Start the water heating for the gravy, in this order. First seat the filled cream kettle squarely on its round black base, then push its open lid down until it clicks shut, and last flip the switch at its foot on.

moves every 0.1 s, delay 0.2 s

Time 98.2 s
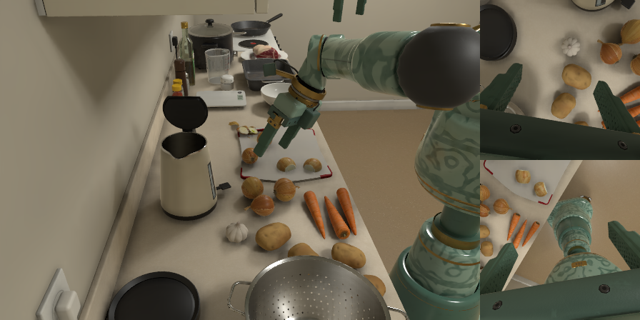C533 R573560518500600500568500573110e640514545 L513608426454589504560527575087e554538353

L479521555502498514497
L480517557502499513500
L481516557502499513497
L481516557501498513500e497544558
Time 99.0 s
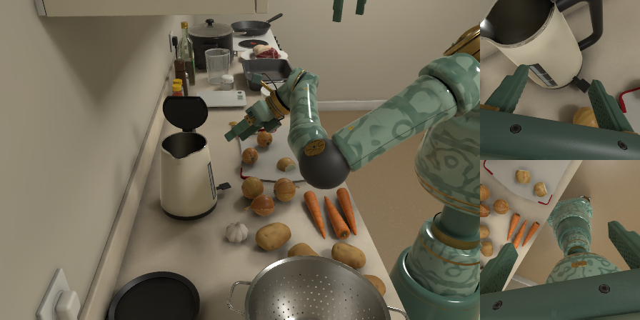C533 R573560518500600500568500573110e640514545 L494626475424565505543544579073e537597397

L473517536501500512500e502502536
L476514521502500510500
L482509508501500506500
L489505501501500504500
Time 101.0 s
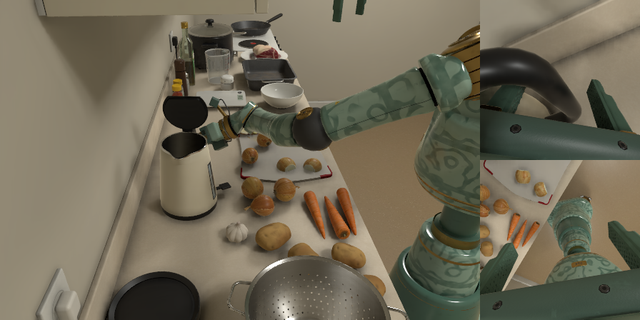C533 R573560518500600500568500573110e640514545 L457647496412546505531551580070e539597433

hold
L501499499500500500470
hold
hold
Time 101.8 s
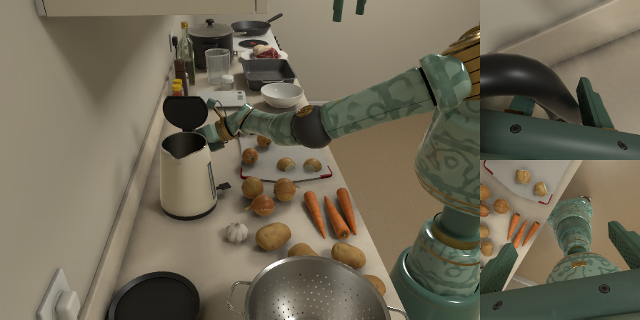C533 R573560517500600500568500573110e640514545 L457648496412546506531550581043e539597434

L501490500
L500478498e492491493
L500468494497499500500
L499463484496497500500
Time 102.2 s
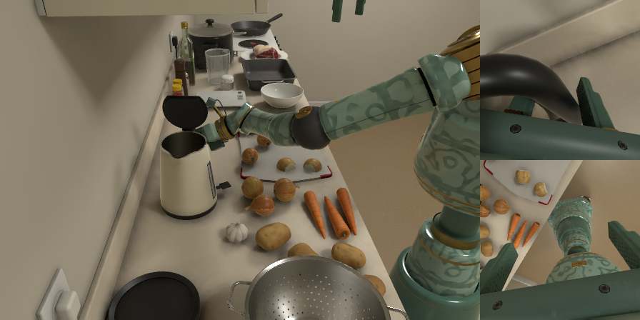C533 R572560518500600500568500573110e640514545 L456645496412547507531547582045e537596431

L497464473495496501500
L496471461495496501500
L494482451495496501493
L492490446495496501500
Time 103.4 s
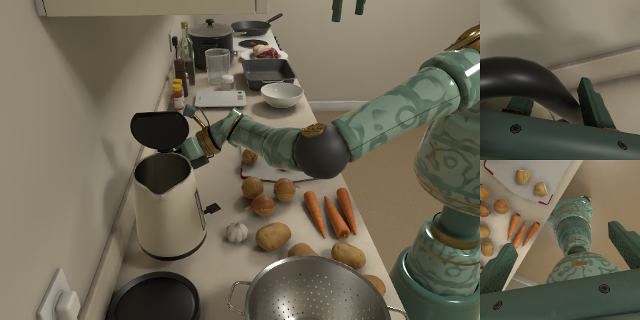C533 R572560517500600500568500573110e640514545 L447631439412547494518545587045e534584385

L495496449492496499500e506485478
L496498454492496499500e505486483
L497501461492497499500
L497503467494497499500
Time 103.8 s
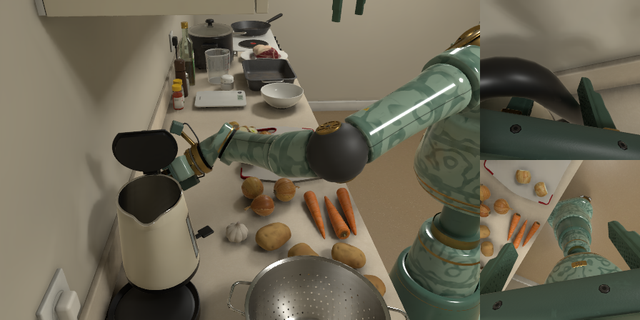C533 R572560517500600500568500573110e640514545 L444631420412547489514547587045e536579376

L498506473
L500505483495498499500
L502501489
L503499495
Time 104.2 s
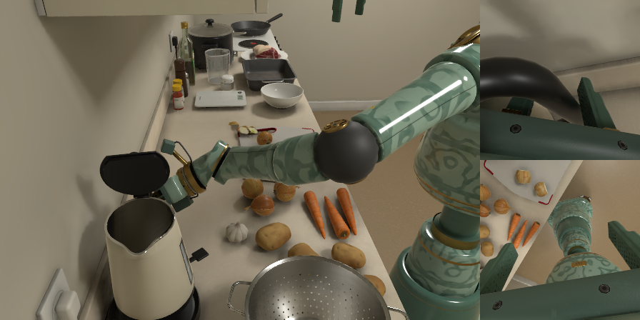C533 R572560517500600500568500573110e640514545 L441635406413547485511548587045e538576372

L503496498494500499500
L503495500
hold
hold
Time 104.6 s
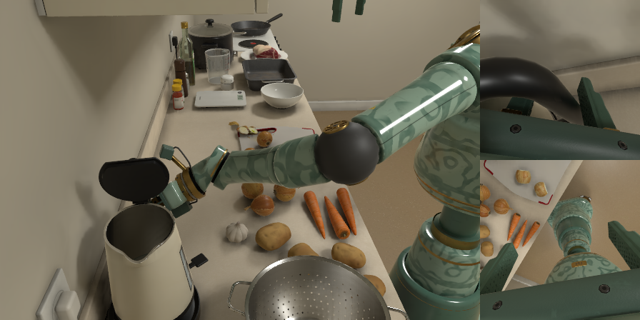C533 R572560517500600500568500573110e640514545 L441636405413547484510548587045e538576371

hold
L504495499
L505494499
hold
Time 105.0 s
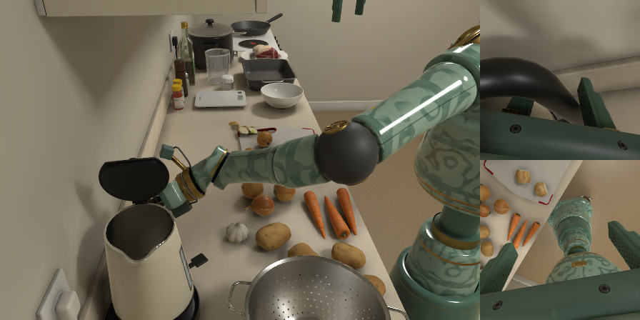C533 R572560517500600500568500573110e640514545 L441636405413547484510548587045e538576371

hold
hold
L502499499493500499500
L502503497491500499500
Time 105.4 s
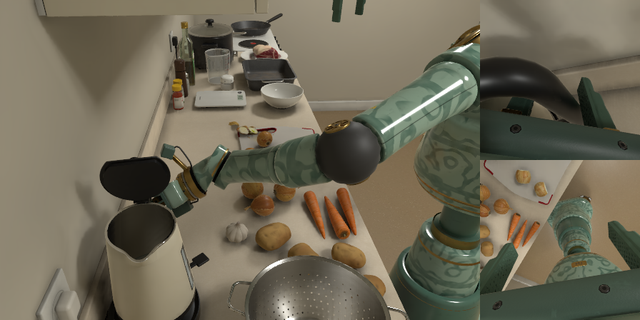C533 R572560517500600500568500573110e640514545 L442636404413547484510548587045e539576371

L502505496491500499500
L502506496492500498500
L502506497493500498500
L503504499
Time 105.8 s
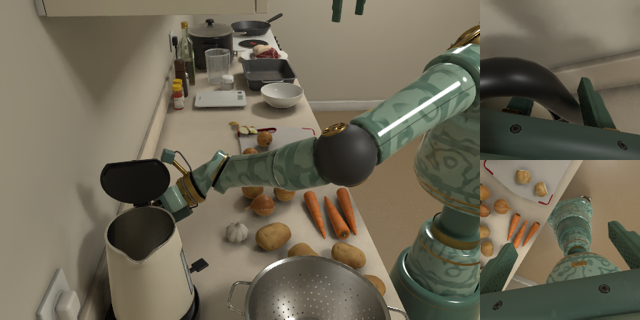C533 R572560517500600500568500573110e640514545 L441639403413546482510552584045e538577372

L503503499
L503502500
hold
hold
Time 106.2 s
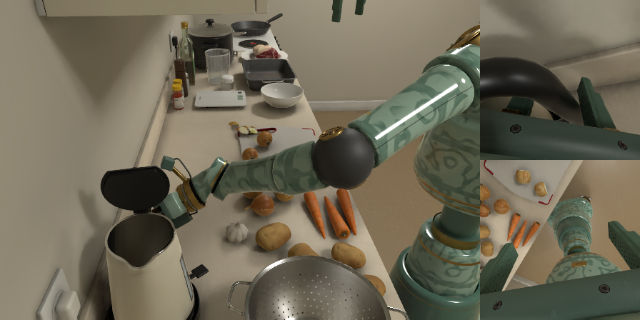C533 R572560517500600500568500573110e640514545 L441643403413546482511554584045e538580374

hold
L502499499500500501523
hold
hold
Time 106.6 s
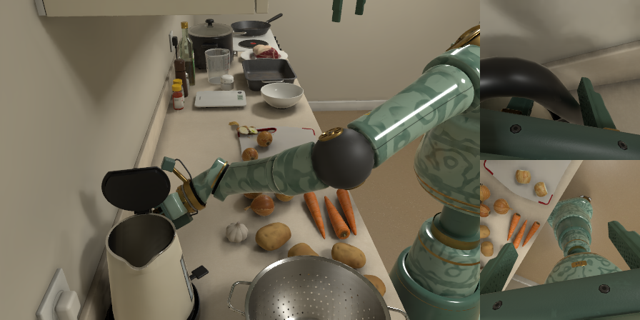C533 R573560517500600500568500573110e640514545 L441643403413546482510553584045e538580374

L502502501499500498500
L504500501
L509496502
L517491504499500500500
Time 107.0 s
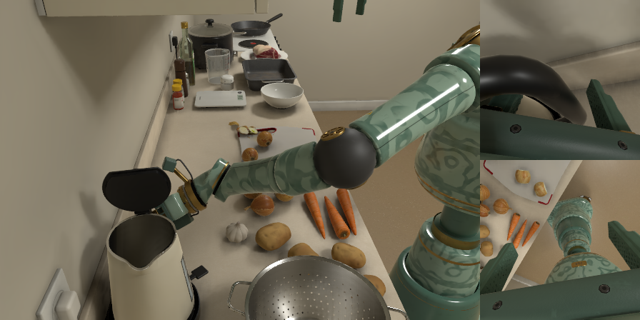C533 R573560518500600500568500573110e640514545 L442643403413546482510553584068e538580373

L527486506
L534483507501499500495
L536480507502498500500
L532478506505495501479
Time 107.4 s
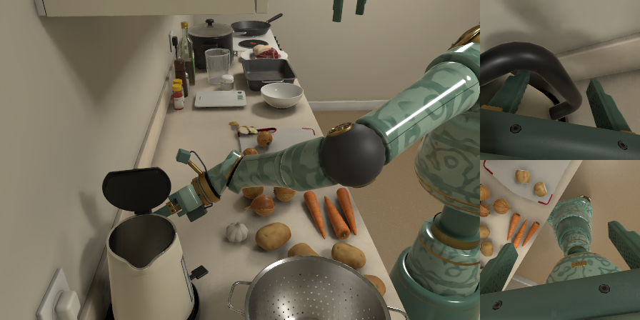C533 R573560518500600500568500573110e640514545 L453637405413546481510553584067e540574367

L525473504510492503500
L517468501513489504482
L509463498513488503500
L503460496513489503482
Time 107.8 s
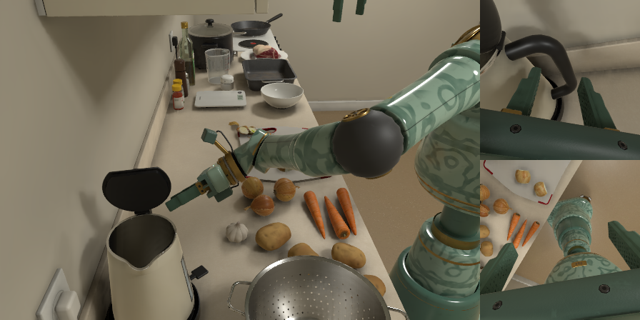C533 R573560518500600500568500573110e640514545 L463627407413545479501544590031e542568363

L499460495513489504500
L494464495513488504490
L487470495513488504500
L480478494513489504500
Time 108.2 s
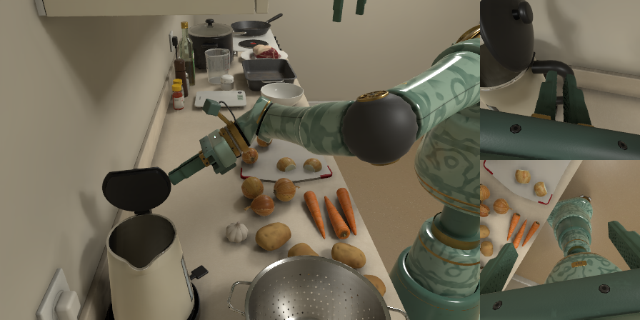C533 R573560518500600500568500573110e640514545 L463608405416545472480522595000e544560360

L474485493512490504500
L475490494510492503500
L482495496507495502500
L490497498503497501500
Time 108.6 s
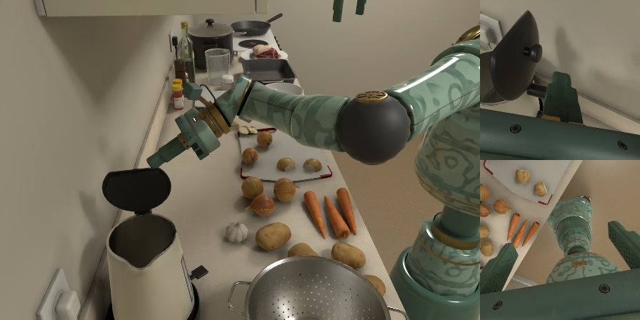C533 R573560518500600500568500573110e640514545 L453601402418547467464503593000e542563363

L497498499501499501500
hold
hold
hold
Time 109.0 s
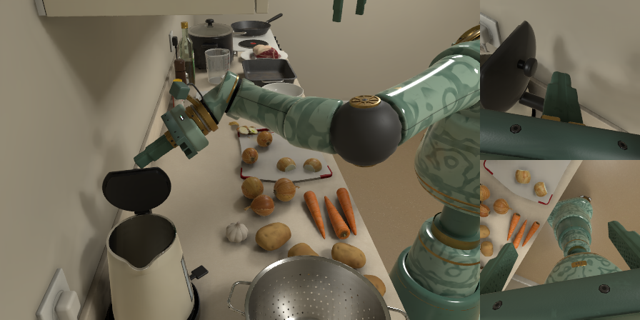C533 R573560518500600500568500573110e640514545 L450600402418547467462500592000e541564364

hold
L500500500
L499501501
hold
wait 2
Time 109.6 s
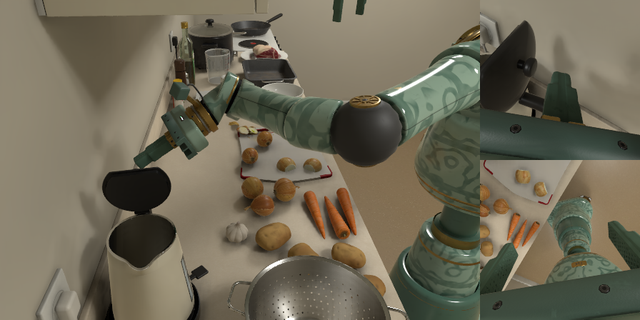C533 R573560518500600500568500573110e640514545 L450601402418547467462500593000e541564364

L500499494
L500499488
L500499481
L499499476500499500500
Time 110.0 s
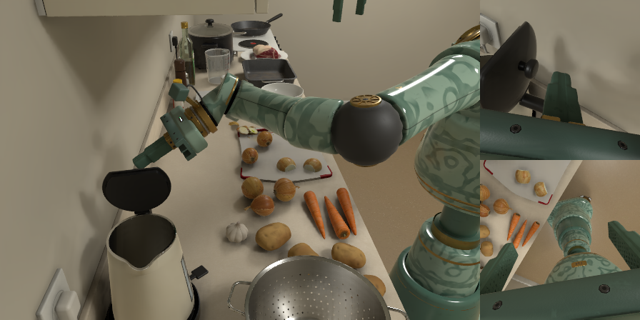C533 R573560518500600500568500573110e640514545 L450601399418547467462500593000e541563363

L501499474
L503500474
L505499473
L507500473
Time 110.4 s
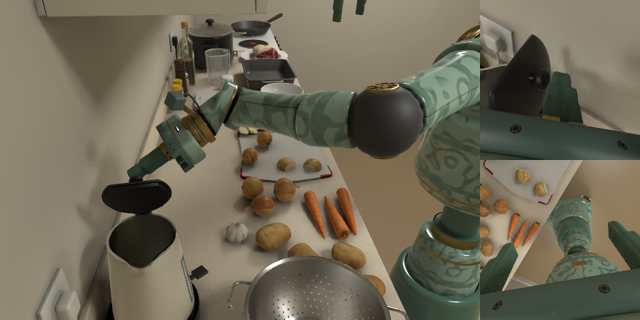C533 R573560518500600500568500573110e640514545 L450601388418547466461500592000e545555358

L507500473
L507502474e512485491
L506507477
L505512482
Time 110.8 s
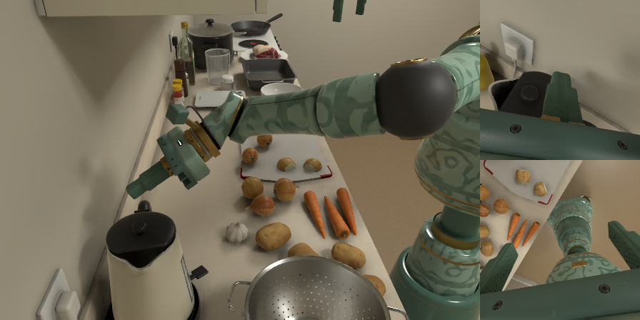C533 R573560518500600500568500573110e640514545 L452601377418547466462500592000e549548355

L503514489
L501514496
L500512500
L501510501
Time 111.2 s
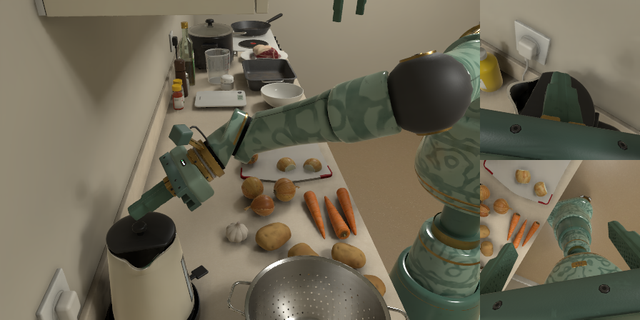C533 R573560518500600500568500573110e640514545 L454607371418547466462500592000e552546353

L501507500
L501506500
L500507500
L500506500
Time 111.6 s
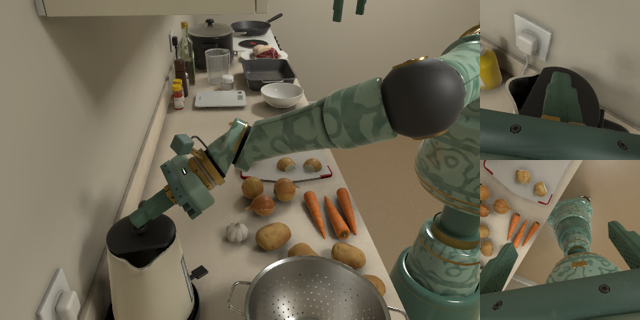C533 R573559518500600500568500573110e640514545 L454610371418546466462500592000e551548354

hold
hold
L500497500
L502490501
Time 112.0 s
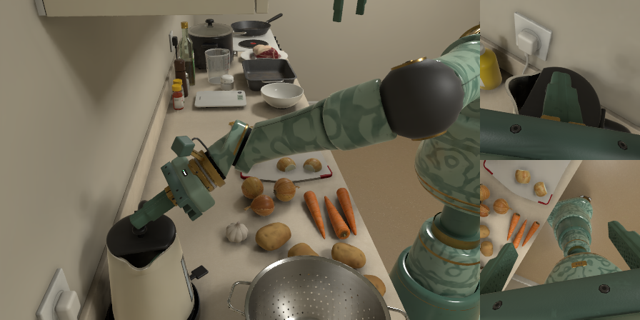C533 R573560518500600500568500573110e640514545 L454610371418546466462500592000e551548354

L509482509501500497500
L519480519502500495500
L530489528503499493500
L536500534504499491500
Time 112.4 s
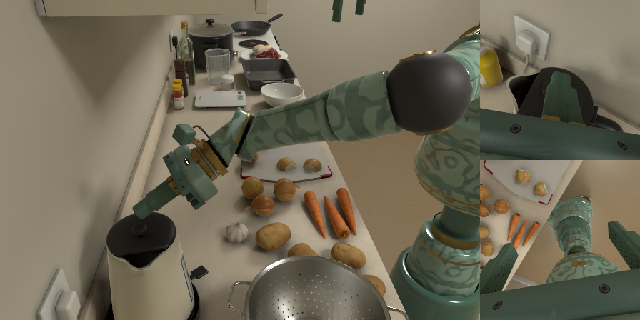C533 R573560517500600500568500573110e640514545 L458604375420550467462500592000e553544352

L537510537505499489500
L535519535505499488500
L525533526505499487500
L514545515506499487500
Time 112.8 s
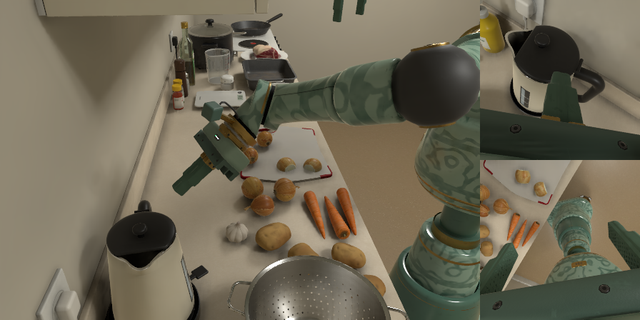C533 R573560518500600500568500573110e640514545 L472607388428562469460499592000e553543352

L504552506506499488500
L498554499505499489500
L496554497505499490500
L496551497505499491500
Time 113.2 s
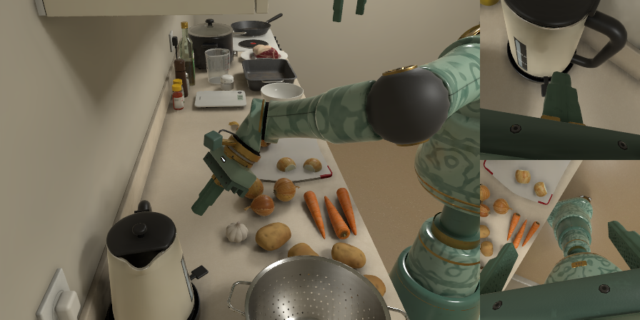C533 R573560518500600500568500573110e640514545 L476630394443578474458500591000e547553357

L496548497504499491500
L496543497504499492500
L497530498503500494500
L499517499
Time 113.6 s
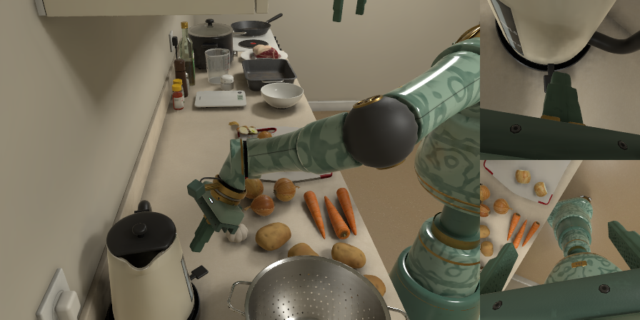C533 R573560518500600500568500573110e640514545 L474652392455587479457500590000e543565361

L500507499501500499500
hold
L500499500500500500500
hold
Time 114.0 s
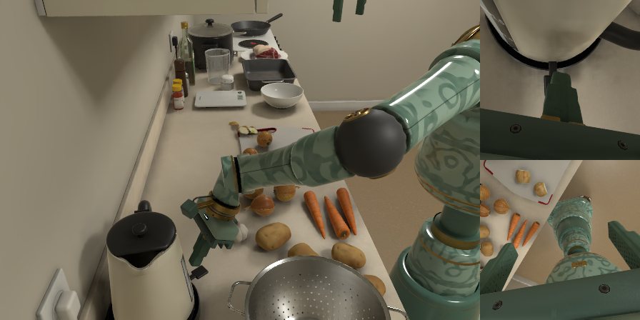C533 R573560518500600500568500573110e640514545 L474657392458588480457500590000e543568363

L501500500
L502505500
L502510500
L501511500
L501510500
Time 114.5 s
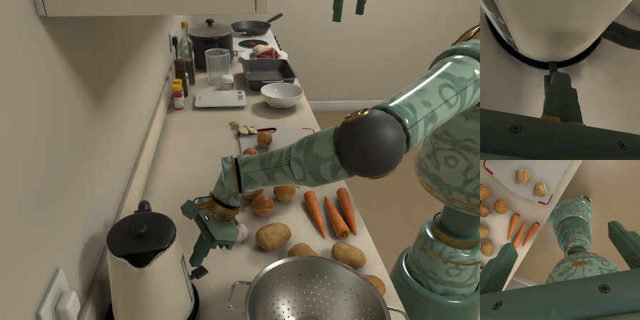C533 R573560518500600500568500573110e640514545 L474658392458588480457500590000e542568363

L501510500
L501508500
L501505500
L500502500
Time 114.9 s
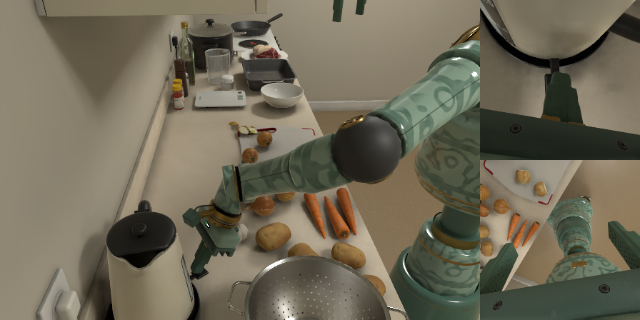C533 R573560518500600500568500573110e640514545 L475663392457588480457500590000e542571364

hold
hold
L501494500
L502488500500500500510
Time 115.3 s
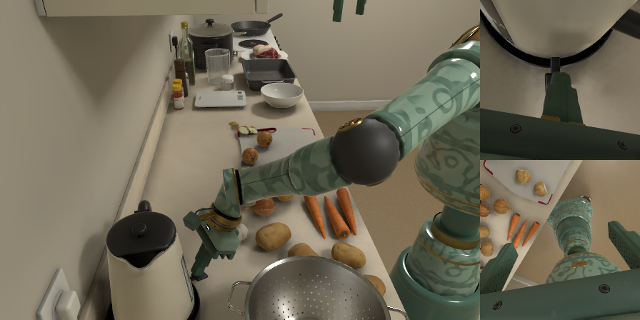C533 R573560518500600500568500573110e640514545 L475664392458588480457500590000e542572365

L504477502500500500508
L507468503500500500532
L511461504
L514458506500500500540
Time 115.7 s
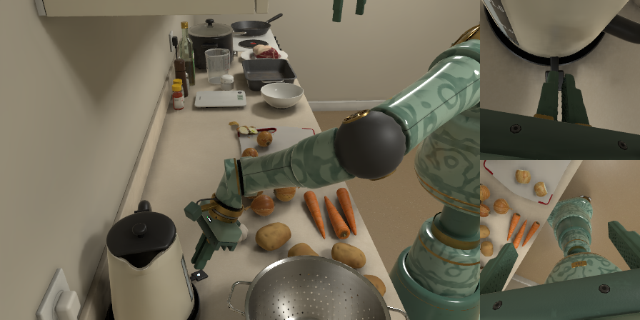C533 R573560518500600500568500573110e640514545 L476655393457588480457500590017e543565362

L513461506500500500524
L512466505500500499512
L509476504
L505485503500500500500
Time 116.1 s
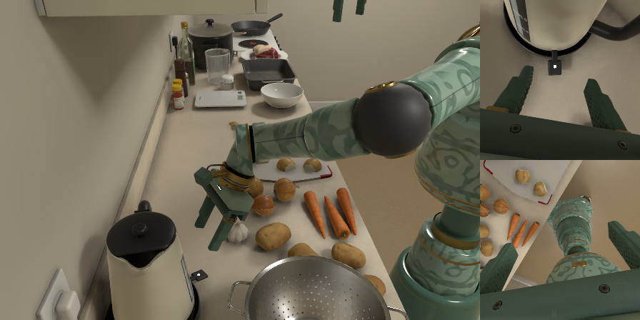C533 R573560518500600500568500573110e640514545 L481639395457588480457500590069e546557358

hold
L501498500
hold
hold
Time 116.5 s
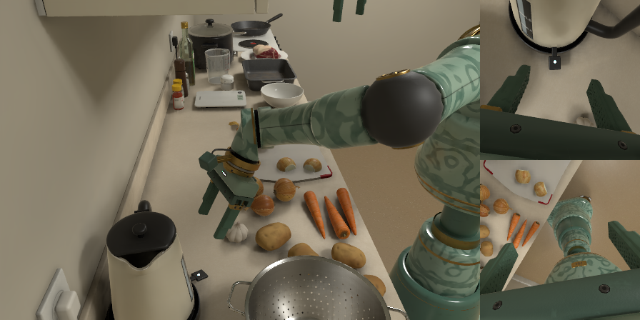C533 R573560518500600500568500573110e640514545 L483634396457588480457500590069e547552356

hold
hold
hold
hold
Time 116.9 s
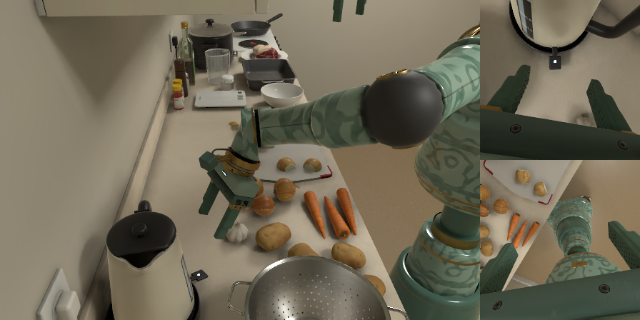C533 R573560518500600500568500573110e640514545 L483634396457588480457500590069e547552356

hold
hold
hold
hold
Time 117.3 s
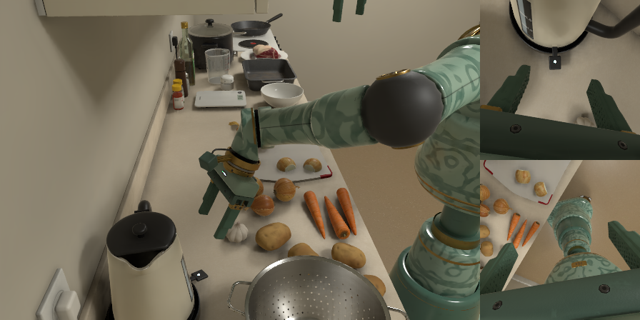C533 R573560518500600500568500573110e640514545 L483634396457588480457500590069e547552356

done
